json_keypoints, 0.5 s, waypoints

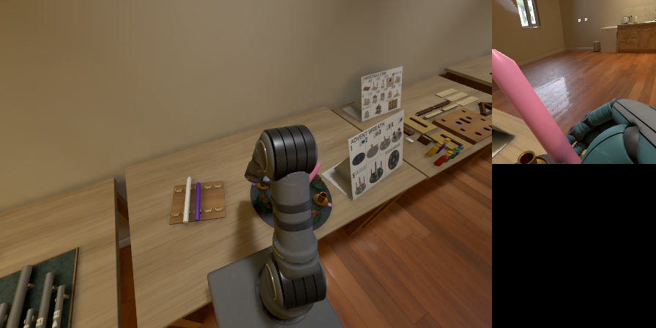R 318 -229 165, 21 -74 -63, -96 -27 0, 16, tips 13 25 104, 18 54 105, 4 55 105. Base. Head -22 48. Camera 12 129 766, 62 -25 -74, -37 -93 0
{"arm": {"points": [293.0, -140.2, 241.4, 335.7, -224.5, 165.4, 300.7, -234.4, 165.4], "thumb": [12.8, 25.3, 104.1], "index": [18.2, 54.1, 104.9], "middle": [3.9, 54.6, 105.3]}, "base": [0.0, 0.0, 0.000], "head": [-0.383, 0.837]}

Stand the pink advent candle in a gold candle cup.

{"arm": {"points": [273.8, -233.2, 187.0, 311.5, -344.6, 160.7, 290.4, -349.6, 160.7], "thumb": [14.4, 42.6, 98.5], "index": [17.5, 43.6, 101.6], "middle": [4.0, 47.2, 102.7]}}
